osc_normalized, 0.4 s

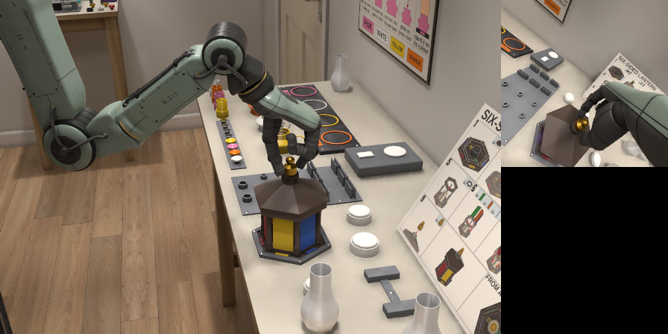R 496 -233 1026, -5 -1 -100, 96 -27 -5, 13, tips 9 35 149, 31 79 150, 8 54 84, -14 49 74. Base. Camera 20 -1108 1556, 36 80 -47, 90 -43 -3

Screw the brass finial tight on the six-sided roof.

[0.000, 0.000, 0.000, 0.000, 0.000, 0.000, 1.00, 0.035, 0.075, -0.005, -0.020, -0.074, -0.012, 0.000, 0.000, 0.000, 0.000, 0.000, 0.000, 0.000, 0.000, 0.000]
